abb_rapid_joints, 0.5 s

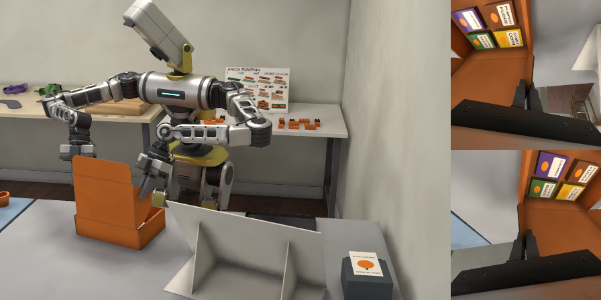R joints 74 48 -79 112 57 -69 44, 510 -144 188, 50 20 -84, -37 93 -1, 5. L joints 79 42 -85 112 54 -70 55, 507 106 187, 52 -18 -84, 34 94 1, 5. Torso joints 432. Base. Camera 1627 872 853, -86 -37 -36, -39 92 0
T_ROB_R: MoveAbsJ [74.1,48.4,-78.9,112.4,57.5,-68.9,44.3], vmax, fine, tool0;
T_ROB_R: g_MoveTo 5.3;
T_ROB_L: MoveAbsJ [78.9,42.1,-85.3,112.1,54.5,-70.0,54.6], vmax, fine, tool0;
T_ROB_L: g_MoveTo 5.4;
Set_torso [431.7];
Set_base [0.0,0.0,0.0];

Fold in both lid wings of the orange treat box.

T_ROB_R: MoveAbsJ [72.9,35.7,-78.4,111.2,44.8,-91.0,79.5], vmax, fine, tool0;
T_ROB_R: g_MoveTo 11.2;
T_ROB_L: MoveAbsJ [77.6,28.4,-84.4,108.0,45.9,-92.3,87.6], vmax, fine, tool0;
T_ROB_L: g_MoveTo 11.3;
